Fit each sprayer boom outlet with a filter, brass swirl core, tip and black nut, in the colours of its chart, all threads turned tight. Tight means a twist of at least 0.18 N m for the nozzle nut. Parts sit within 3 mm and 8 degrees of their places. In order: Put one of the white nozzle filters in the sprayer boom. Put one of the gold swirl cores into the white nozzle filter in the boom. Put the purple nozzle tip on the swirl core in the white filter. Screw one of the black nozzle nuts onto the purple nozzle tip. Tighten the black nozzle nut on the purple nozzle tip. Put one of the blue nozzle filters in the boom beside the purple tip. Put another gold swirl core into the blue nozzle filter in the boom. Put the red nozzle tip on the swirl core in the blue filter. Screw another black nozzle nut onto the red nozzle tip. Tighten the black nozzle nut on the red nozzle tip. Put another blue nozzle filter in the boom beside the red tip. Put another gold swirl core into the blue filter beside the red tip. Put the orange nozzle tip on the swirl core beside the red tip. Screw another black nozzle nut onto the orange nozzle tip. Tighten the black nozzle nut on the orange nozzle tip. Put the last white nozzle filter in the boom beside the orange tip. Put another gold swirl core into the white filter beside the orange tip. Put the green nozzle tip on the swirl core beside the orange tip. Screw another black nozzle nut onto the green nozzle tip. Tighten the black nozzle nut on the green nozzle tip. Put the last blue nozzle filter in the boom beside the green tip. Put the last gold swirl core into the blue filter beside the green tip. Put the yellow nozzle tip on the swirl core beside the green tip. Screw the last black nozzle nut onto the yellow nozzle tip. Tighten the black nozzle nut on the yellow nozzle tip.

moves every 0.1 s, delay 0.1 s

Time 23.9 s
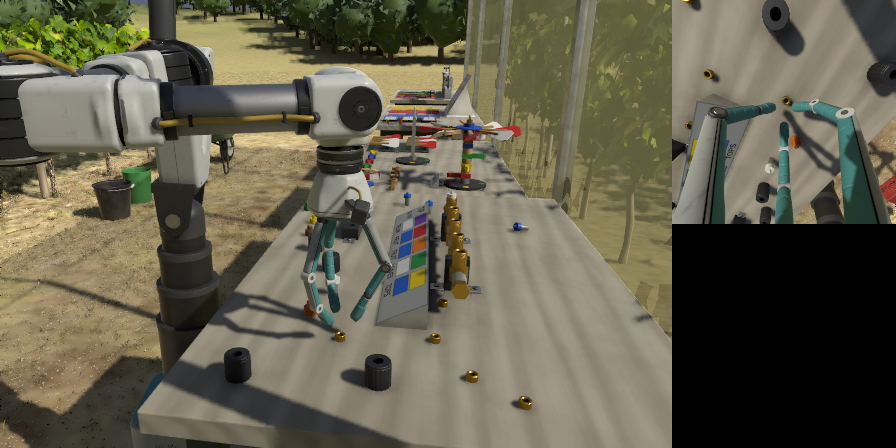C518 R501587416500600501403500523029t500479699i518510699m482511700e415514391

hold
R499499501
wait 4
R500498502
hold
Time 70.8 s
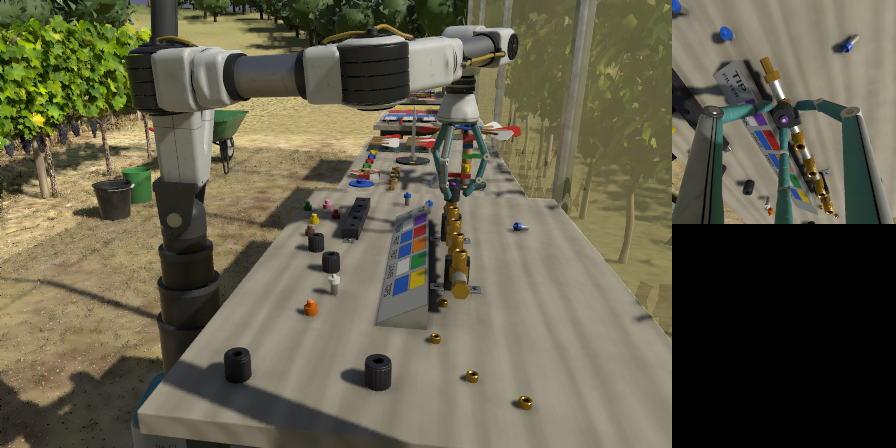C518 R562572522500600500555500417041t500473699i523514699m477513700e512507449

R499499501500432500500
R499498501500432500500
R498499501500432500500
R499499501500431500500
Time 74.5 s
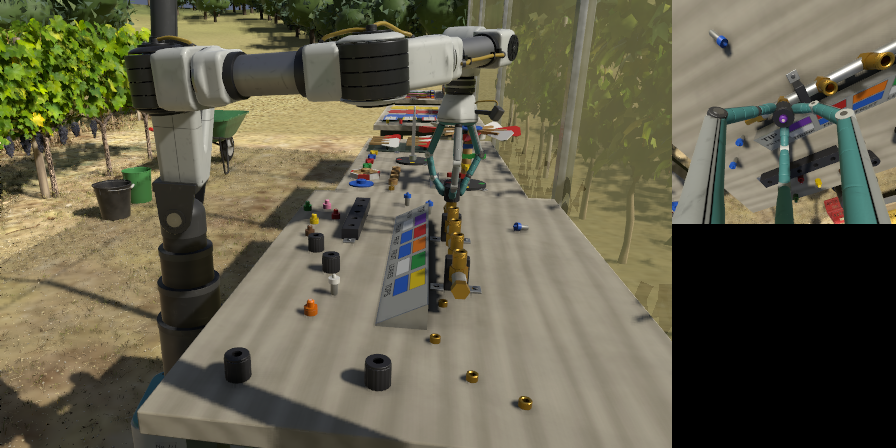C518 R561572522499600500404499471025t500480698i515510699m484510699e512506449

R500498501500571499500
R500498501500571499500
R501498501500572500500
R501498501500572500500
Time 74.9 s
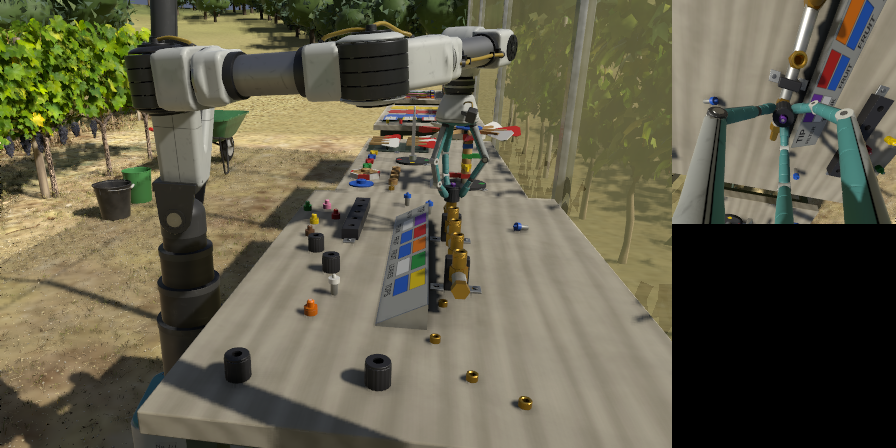C518 R561572522500600500413500549025t500480698i516510699m485510699e512506449

R500498501500572500500e500496500
R500498501499572500500
R500498500499572500500m527476486
R500498500499572500500
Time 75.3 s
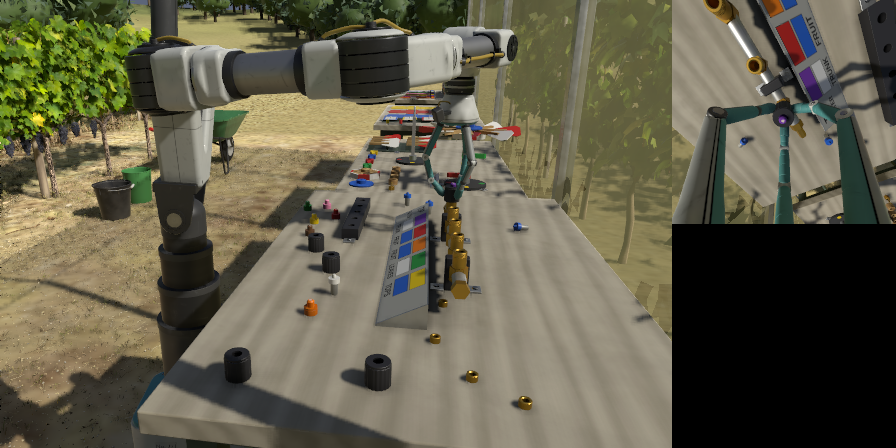C518 R561573523500600500465500594025t500480698i516510699m485510699e512505449

R500498500500568500500
R500498500500550500500
hold
R499498500
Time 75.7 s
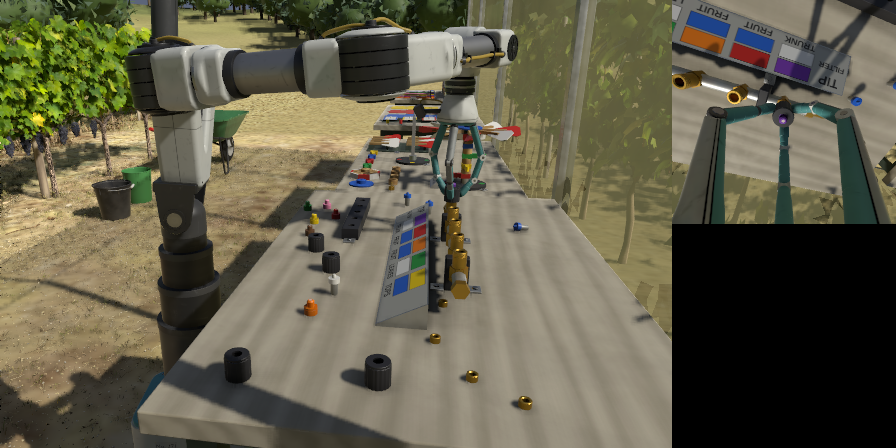C518 R562573523500600500538500593025t500480698i516510699m485509699e512505449

hold
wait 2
Rt500512497i486491495m514487494
R499498500500498500500t500499500i500500501m500500501
R499498500500495500500i501500500m499500500
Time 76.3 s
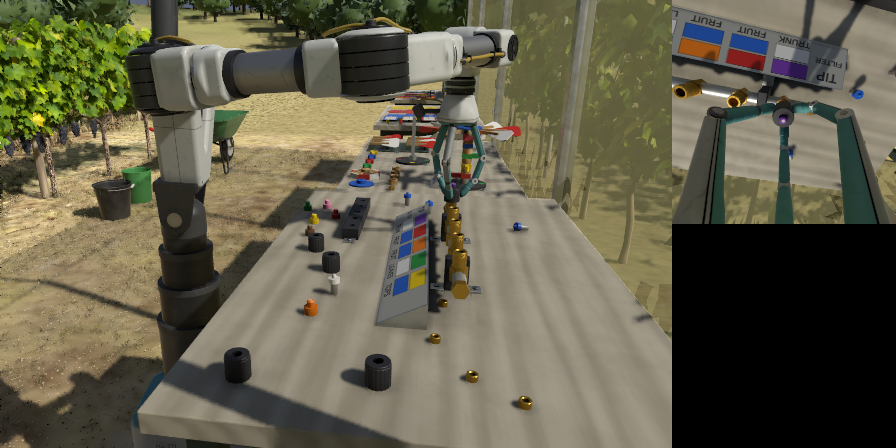C518 R562573522500600500547500588025t500480699i516510699m484510699e512505449

R499498500500488500500t500499500i501501500m499501500
R499499500500471500500t500498500i501500499m498500499
R499499501500453500500i501500499m498501499
R499499501500440499500t500496500i503500499m497501500
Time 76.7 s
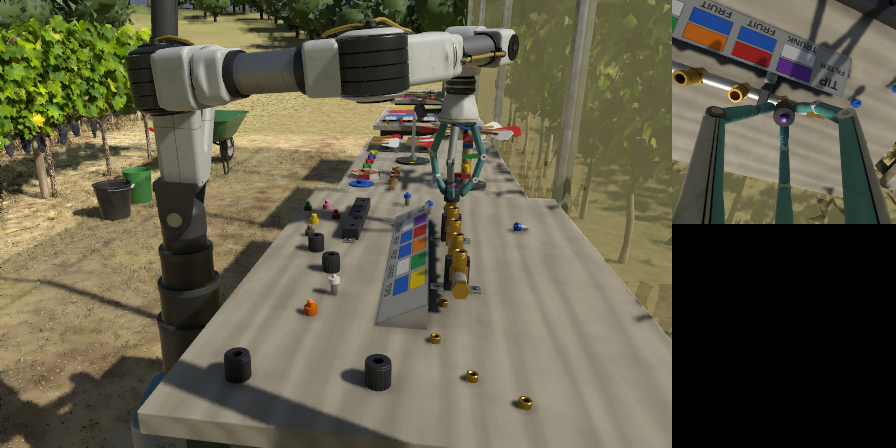C518 R562572522500600500529500596031t500477699i519512699m482511699e512505448

R499499501500434499500t500499499
R499499501500432499500
R499499501500432500500t500500501i501501500m497502500
R499499501500432500500t500499501i502501501
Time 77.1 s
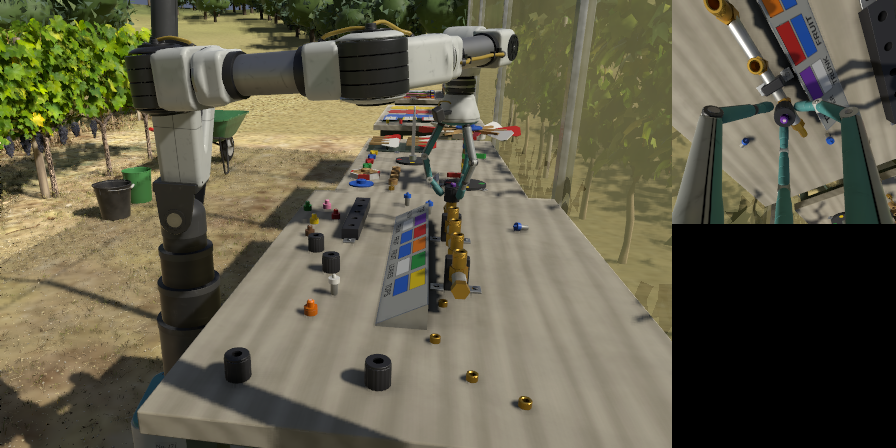C518 R562572522500600500458500591035t500475698i521512698m480512699e512506448

R499499501500432500500t500498501
R499498501500432499500e500499500
R499498502500432499500
R499498502500431499500
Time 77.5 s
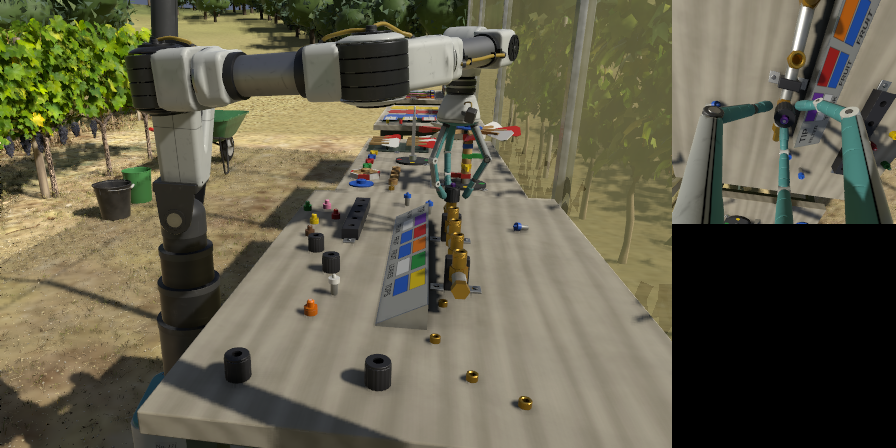C518 R562572522500600500407500536040t500474699i523513699m477514699e512506448

R498499501500431500500
R499499501500431500500
R499499501500432500500
R499499501500432500500
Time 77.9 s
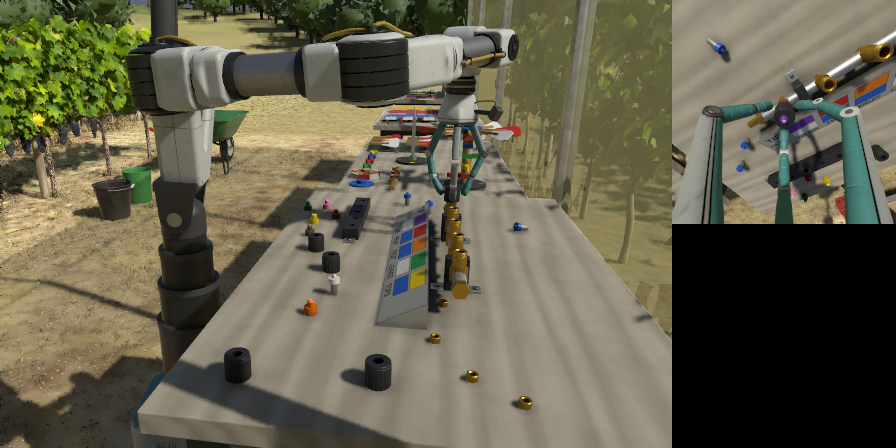C518 R562572522500600500408500461040t500473699i523513699m477514699e512506449

R498499501500432500500
R498499501500432500500
R499499501500431499500
R499499501500431499500
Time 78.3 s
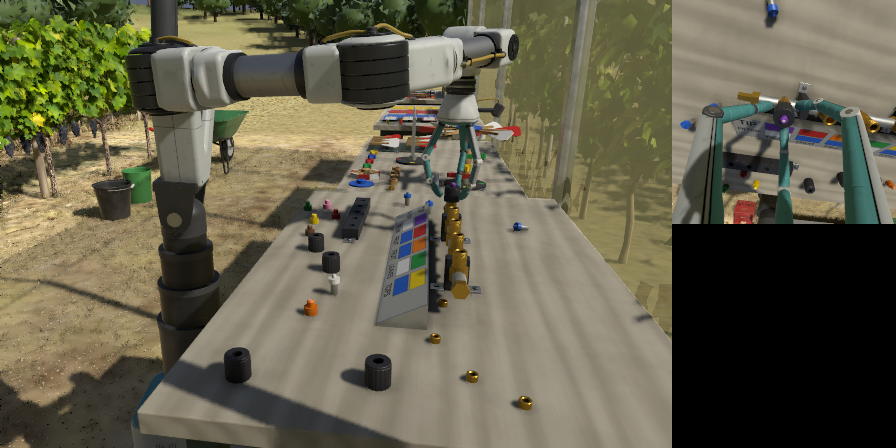C518 R562572522500600500461500408040t500473699i523513699m477514699e512507449

R499499501500431500500
R499499501500432500500e500499500
R499499501500436500500
R499498501500453500500
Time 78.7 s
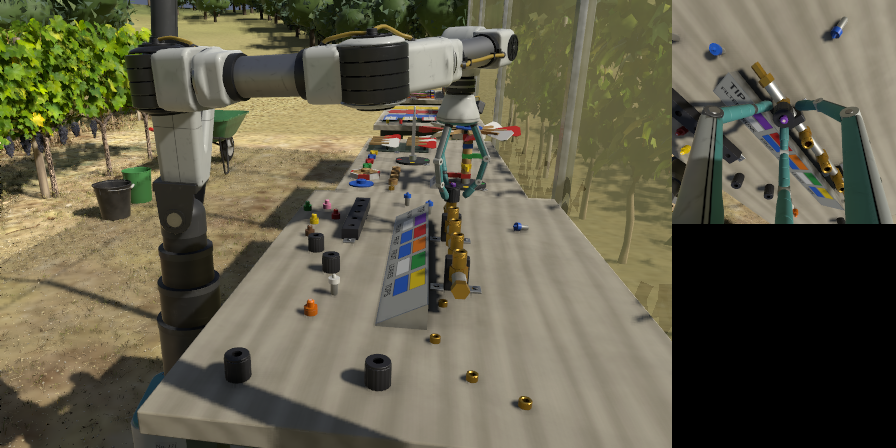C518 R562572522500600500536500407040t500473699i523513699m477514699e512507449

hold
hold
R499499501500497500500
hold
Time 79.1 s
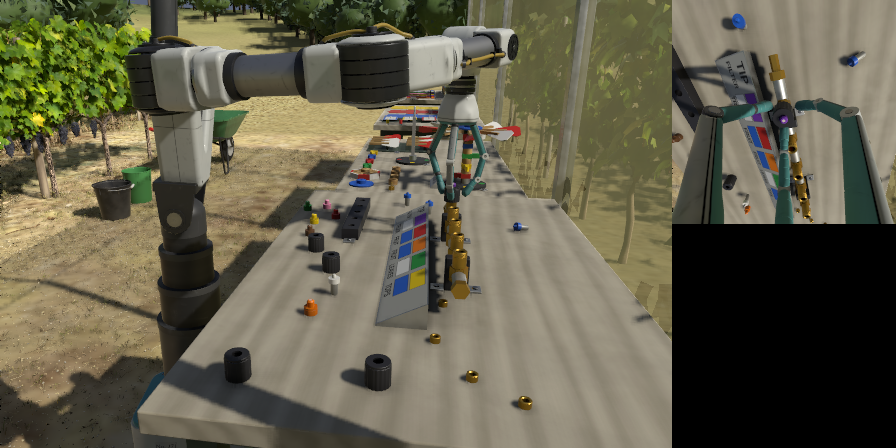C518 R562572522500600500563500423040t500473699i523513699m477514699e512507449

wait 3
Rt500502500i498499500m502498500
R499499501500501500500t500504500i496498500m504497500
R499499501500503500500t500504500
R499499501500506500500t500504500i496498500m504498500
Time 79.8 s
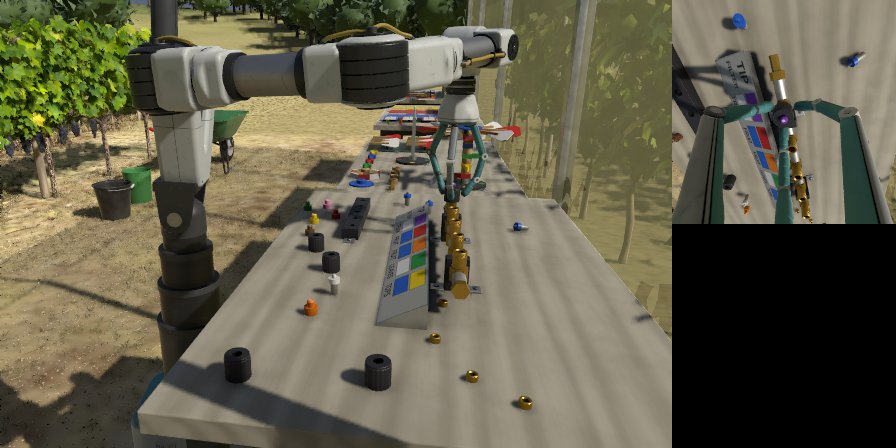C518 R562572522500600500563500423036t500475699i521512699m479512699e512507449

R498499501500515500500t500504500i496498500m504498500
R498499501500526500500t500500501i496498500m504498500
R499499501500542500500t500499500i496498500m499500500
R499499501500556500500t500509497i489494496m510493496
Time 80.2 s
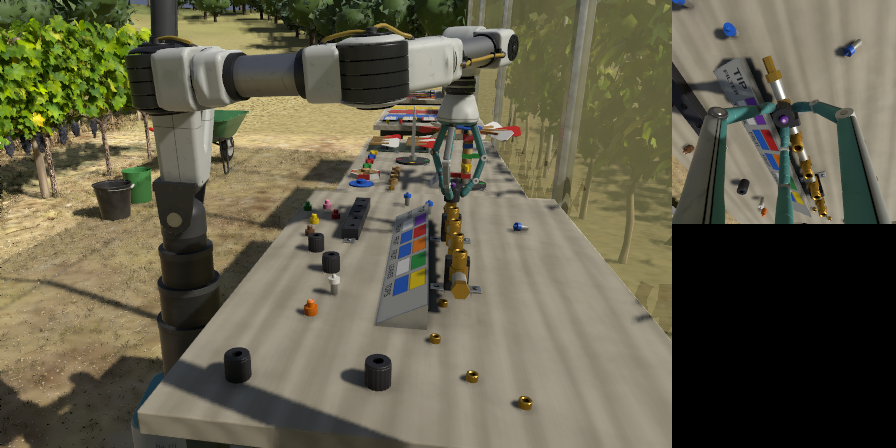C518 R562572522500600500547500412029t500478700i518510700m482512700e512507449

R499499501500565500500t500519494i478488491m522486491
R498499501499570500500t500526490i469483485m532480485
R498498501499571500500t500524491m530480486
R499498502499572500500
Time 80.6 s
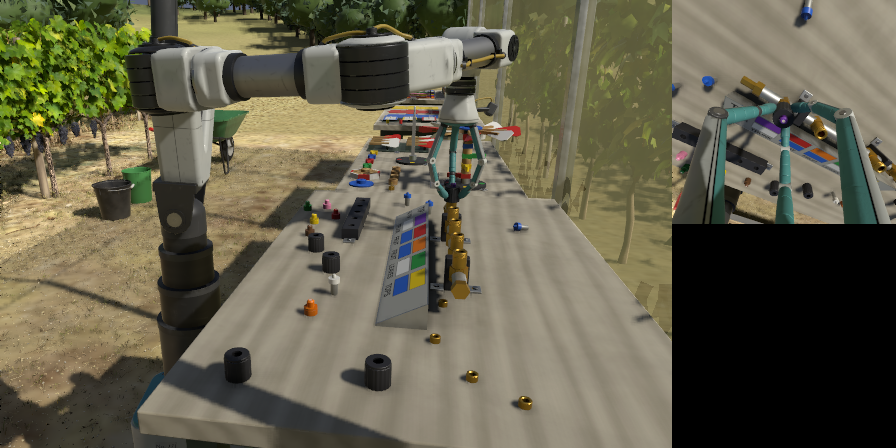C518 R562573522500600500488500401025t500481699i516508699m484512699e512507449

R499498501500572500500e500497500
R499498501500570499500
R499498501500563499500
R499498502500554500500
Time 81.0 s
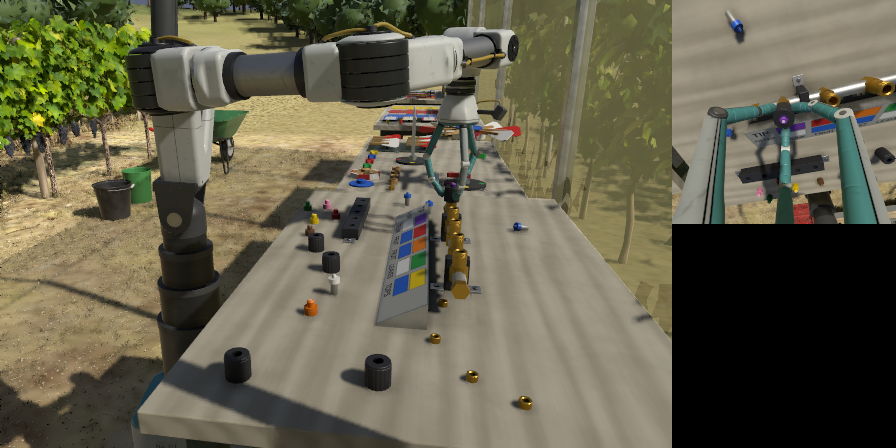C518 R562573522500600500415500448025t500481698i516509699m484512699e512506449

R499498502500547500500
R499498502500543500500
R499498502500542500500t500522492i469484486m528478486
R499498502500542500500
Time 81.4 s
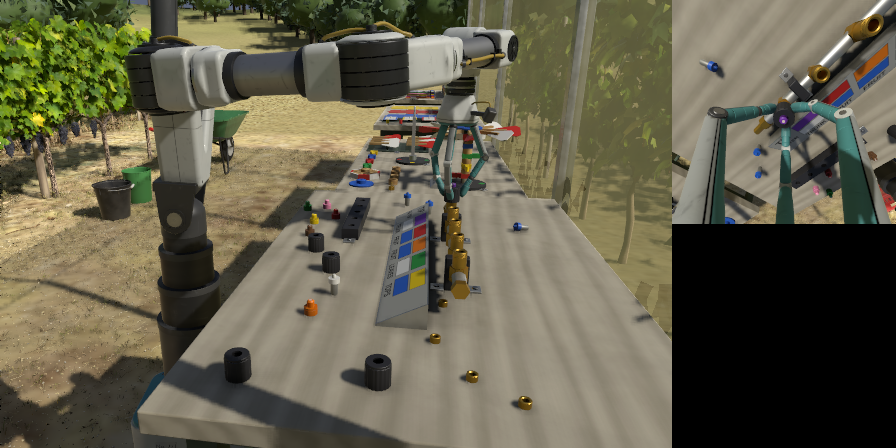C518 R562573522500600500400500499025t500481698i517508699m485513699e512506449

R500498501500542500500
R500498501500540500500
R500498501500533499500i468486486m526476486
R500498502500525499500i466489485m524473486
